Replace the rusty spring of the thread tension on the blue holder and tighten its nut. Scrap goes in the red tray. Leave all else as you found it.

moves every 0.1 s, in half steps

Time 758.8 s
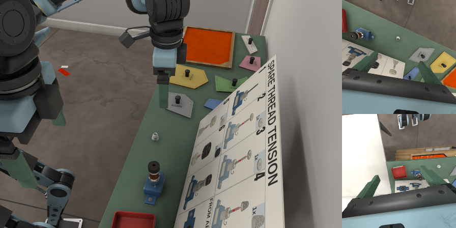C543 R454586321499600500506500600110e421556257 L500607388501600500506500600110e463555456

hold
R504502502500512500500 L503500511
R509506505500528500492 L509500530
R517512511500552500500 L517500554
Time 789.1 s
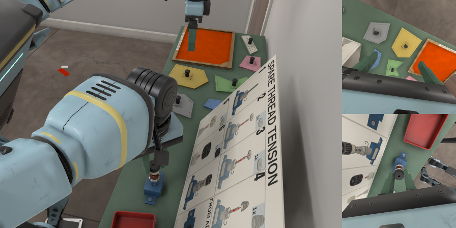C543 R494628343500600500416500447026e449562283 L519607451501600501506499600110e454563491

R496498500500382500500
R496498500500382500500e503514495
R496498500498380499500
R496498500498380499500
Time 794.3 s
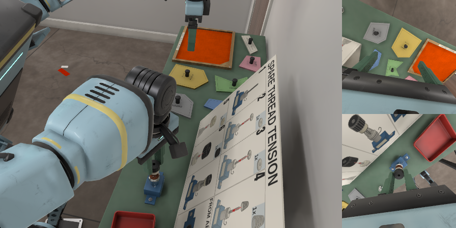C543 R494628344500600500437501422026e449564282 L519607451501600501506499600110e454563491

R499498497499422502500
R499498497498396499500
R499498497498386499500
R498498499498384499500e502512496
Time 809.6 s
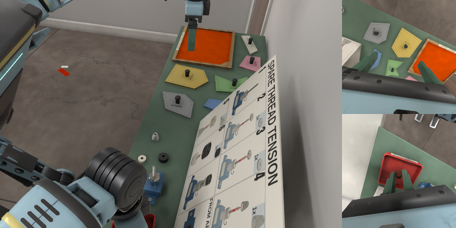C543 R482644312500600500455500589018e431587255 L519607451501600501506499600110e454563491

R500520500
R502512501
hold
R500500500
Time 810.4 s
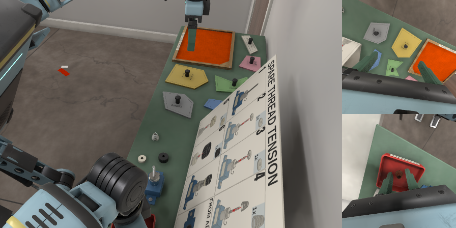C543 R482647312500600500455500589033e431588255 L519607451501600501506499600110e454563491

hold
R500496500
R500482500
R500464500
R501444507e503472504
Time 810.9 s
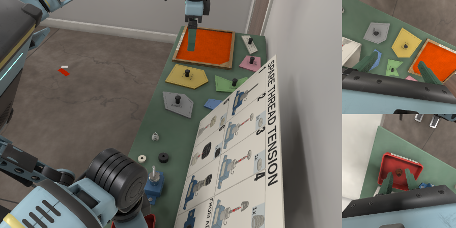C543 R483643312500600500455500589033e431587255 L519607451501600501506499600110e454563491

R502434522e513462514
R507436547e529468527
R510444571e545474544
R512452584e551472554
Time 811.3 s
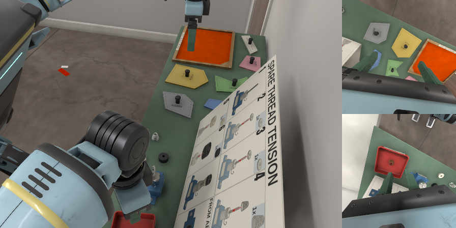C543 R483631319500600500455500589033e437580261 L519607451501600501506499600110e454563491

R511454590
R511464594
R514476598
R515494601
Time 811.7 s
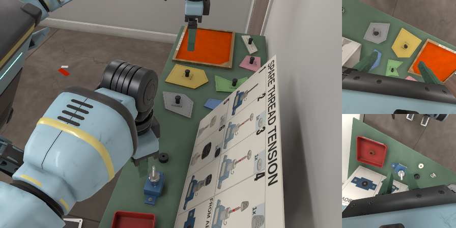C543 R487622342500600500455500589033e449575277 L519607451501600501506499600110e454563491

R515508601501500498504e542490579
R514522598
R513532595502500501507
R513540595502500501500
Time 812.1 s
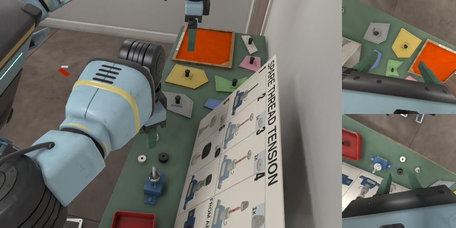C543 R490626364500600500455500589041e458575295 L519607451501600501506499600110e454563491

R513544591
R512550576
R508554558
R504548531
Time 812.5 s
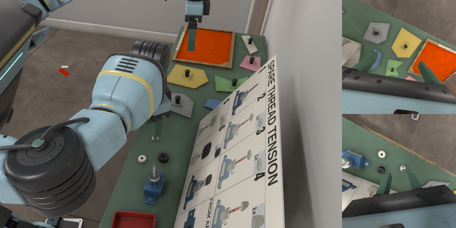C543 R493636381500600500455500589041e462581311 L519607451501600501506499600110e454563491

R501536512501500498503
R502520501
hold
hold
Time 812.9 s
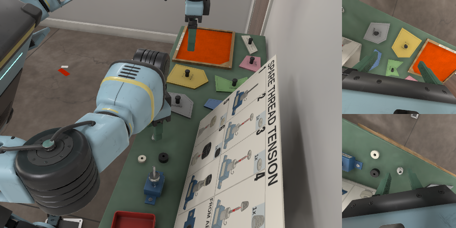C543 R493641382501600500455500590044e463583312 L519607451501600501506499600110e454563491

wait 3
R500502500
R501506503
R503508504
R503510504
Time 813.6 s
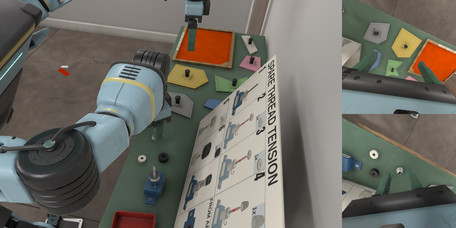C543 R493642382501600500455500589044e463584312 L519607451501600501506499600110e454563491

R501510503
R501510503
R499508502
R500508500
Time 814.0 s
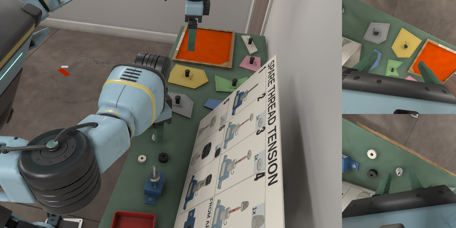C543 R493645383501600500455500590044e463585313 L519607451501600501506499600110e454563491

R500508500
R500510500
R500510500
R500508500
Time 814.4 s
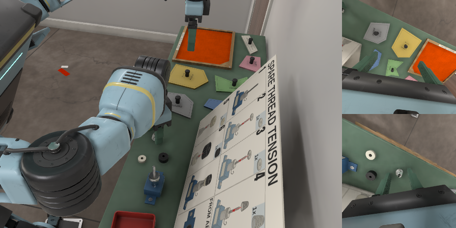C543 R493647383501600500455500589044e463586313 L519607451501600501506499600110e454563491

R500508500
R500510500
R500510500
R500508500
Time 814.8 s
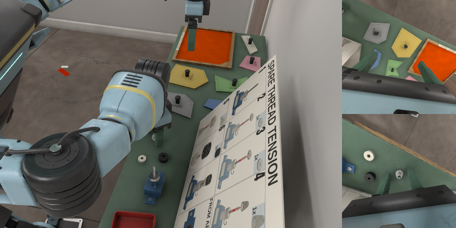C543 R493649383501600500455500589044e463587313 L519607451501600501506499600110e454563491

R500508500
R500508500
R500500500
hold
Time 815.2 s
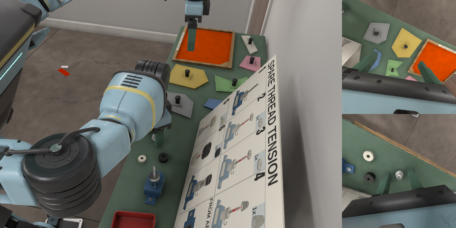C543 R493649383501600500455501589044e463588313 L519607451501600501506499600110e454563491

hold
hold
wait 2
R500498500500500500492
R500498500500500500468
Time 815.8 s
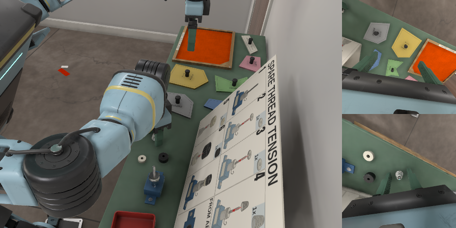C543 R493649383501600500455500589042e463588313 L519607451501600501506499600110e454563491

R500498500
hold
hold
R500496500
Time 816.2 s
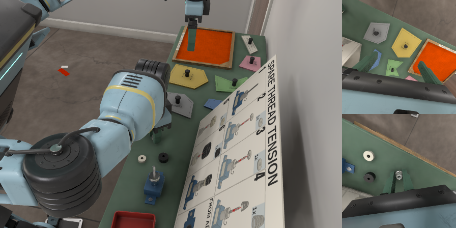C543 R493649383501600500455500589019e463587313 L519607451501600501506499600110e454563491

R500482500
R500464500500500500490
R500448500
R501440498
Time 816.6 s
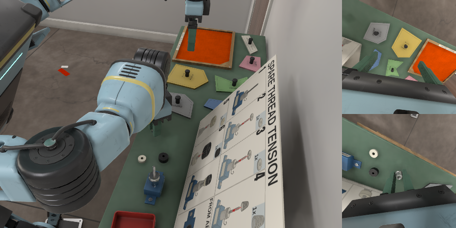C543 R493640383501600500455500589019e463584313 L519607451501600501506499600110e454563491

R500440491
R501442480
R502454454
R501464426
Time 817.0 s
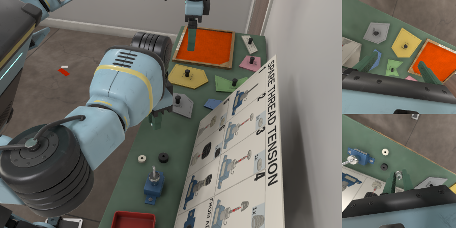C543 R494628376501600500455500589019e462578308 L519607451501600501506499600110e454563491

R503470409
R502472402
R502472402e471486423
R502476406e468486429
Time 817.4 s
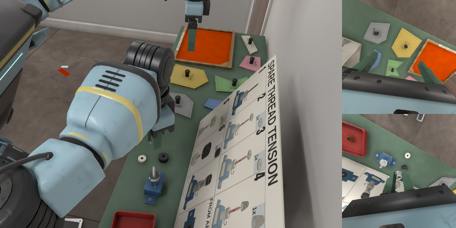C543 R494622354501600501455500589019e456575290 L519607451501600501506499600110e454563491

R503486422497500501500
R501500442
R502516467
R501526485
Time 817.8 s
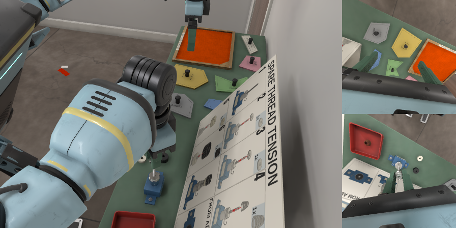C543 R494622344500600500455500589019e452576281 L519607451501600501506499600110e454563491

R500518496
hold
R499500502
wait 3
R500502500
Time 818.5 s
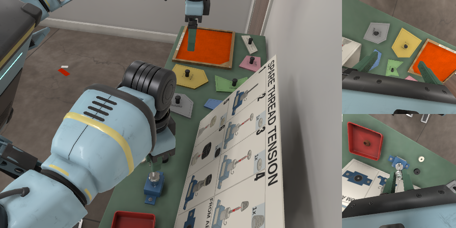C543 R494625343500600500455500589019e452577280 L519607451501600501506499600110e454563491

R500504500
R500508500
R500510500
R500510500
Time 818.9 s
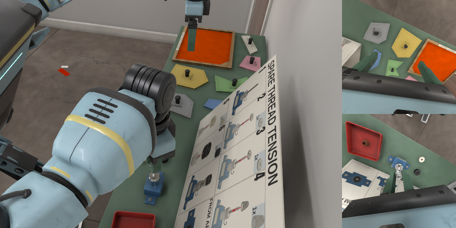C543 R494627343500600500455500589019e452578280 L519607451501600501506499600110e454563491

R500510500
R500510500
R500510500
R500510500
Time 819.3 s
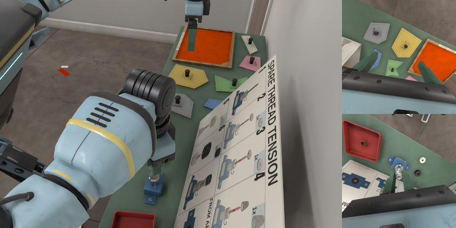C543 R494629343500600500455500589019e452579280 L519607451501600501506499600110e454563491

R500510500
R500510500
R500510500
R500510500
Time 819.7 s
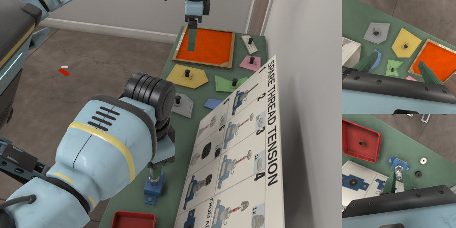C543 R494631343500600500455500589019e452580280 L519607451501600501506499600110e454563491

R500510500
R500510500
R500510500
R500510500
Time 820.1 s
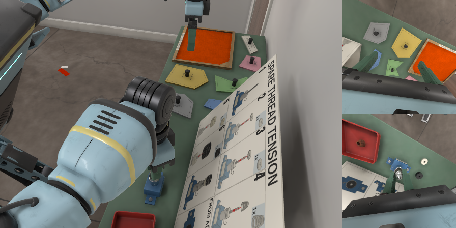C543 R494633343500600500455500589019e452581280 L519607451501600501506499600110e454563491

R500510500
R500510500
R500510500
R500508500
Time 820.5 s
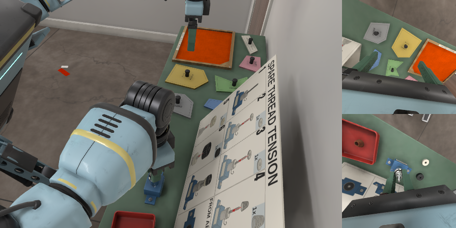C543 R494635343500600499455501589019e452582280 L519607451501600501506499600110e454563491

hold
hold
hold
R502500501500500500514
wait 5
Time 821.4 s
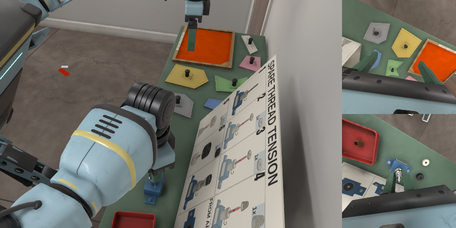C543 R494636343500600499455500589021e452583280 L519607451501600501506499600110e454563491

hold
hold
R498490499
R498472499
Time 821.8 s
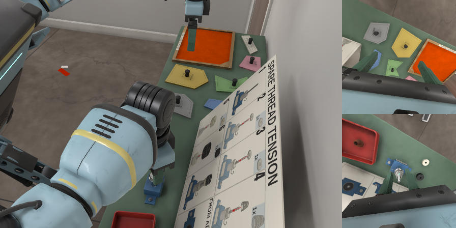C543 R494635343500600499455500589033e452582280 L519607451501600501506499600110e454563491

R500454500
R500442500e498468504
R498448508e498466508
R491466522
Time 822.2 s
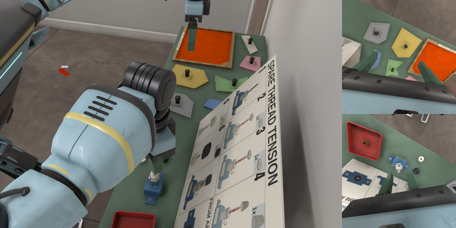C543 R494625344500600500455500589033e452576281 L519607451501600501506499600110e454562491

R480494542500500500505
R472518565
R468538573502500501507
R470546570
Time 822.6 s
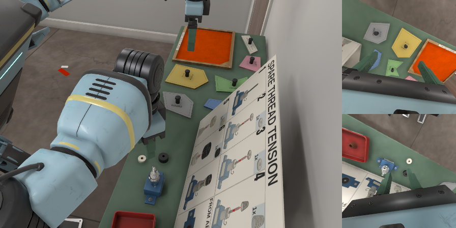C543 R489627356500600500455500589041e455577288 L519607451501600501506499600110e454563491

R476554553
R488560527
R495558509
R499546502
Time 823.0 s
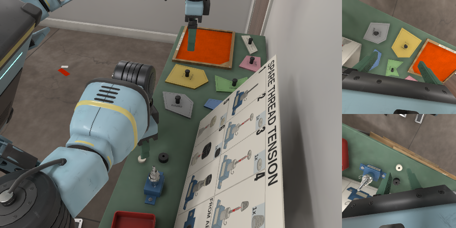C543 R485639364500600500455500590041e458583292 L519607451501600501506499600110e454563491

R500530500
R500512500
R500502500
R500500500
hold
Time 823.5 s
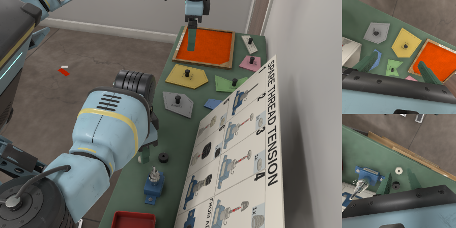C543 R485643364500600500455500589041e458585292 L519607451501600501506499600110e454563491

R500506500500500500494
R500516500
R500524500e500502500
R500526500e499506497
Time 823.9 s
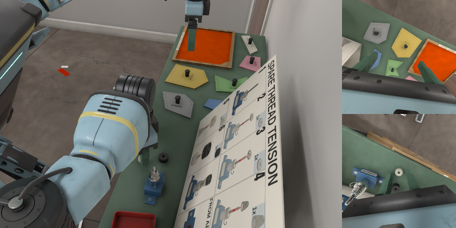C543 R485646364500600500455500589035e458586292 L519607451501600501506499600110e454563491

R500518500
hold
hold
hold
R500500500500500500478
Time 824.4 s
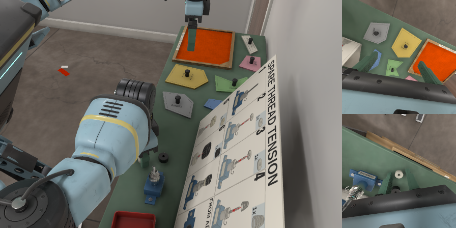C543 R485648364500600500455500589035e458587293 L519607451501600501506499600110e454563491

hold
hold
hold
R500492500
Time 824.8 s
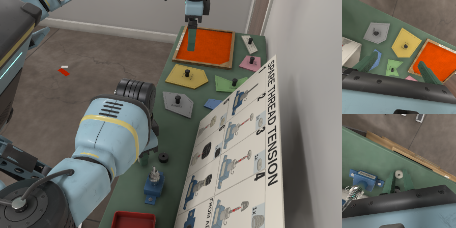C543 R485648364500600500455500589021e458587293 L519607451501600501506499600110e454563491

R500476500
R500458500500500500490
R500446500
R500442496
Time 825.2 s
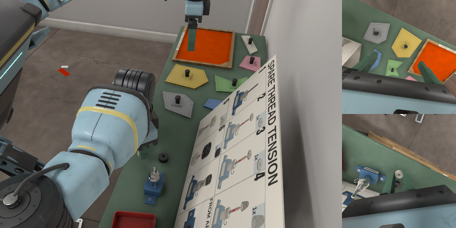C543 R485640364500600500455500589021e458583292 L519607451501600501506499600110e454563491

R502442492
R509446478
R520450458
R526454442
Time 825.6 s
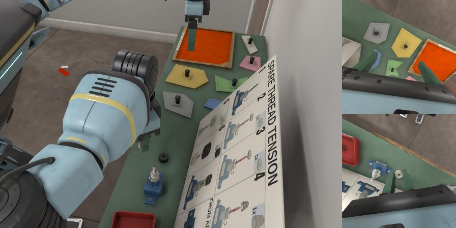C543 R487628359500600500455500589021e456578289 L519607451501600501506499600110e454563491

R532458431
R528470435e479484464
R523488449
R515504467
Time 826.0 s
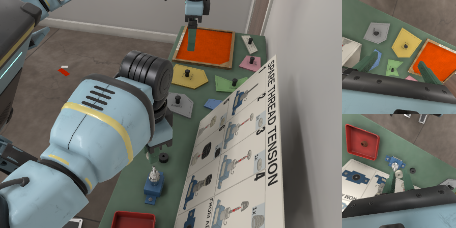C543 R493622346500600501455499589021e452575281 L519607451501600501506499600110e454562491

R508520484
R503520495
R501510498
hold
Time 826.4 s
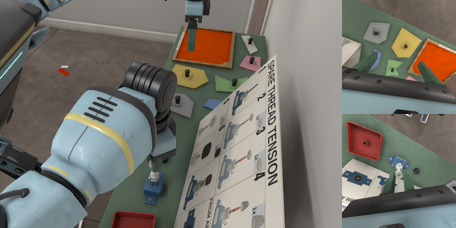C543 R494625343500600500455500589021e452577280 L519607451501600501506499600110e454562491

hold
R500502500
R500504500
R500506500
R500508500
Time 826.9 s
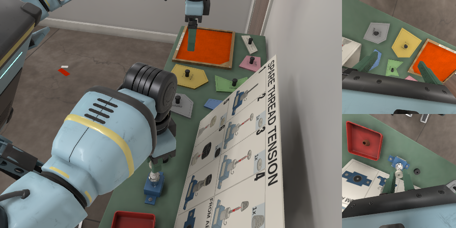C543 R494626343500600500455499589021e452577280 L519607451501600501506499600110e454562491

R500510500
R500510500
R500510500
R500510500
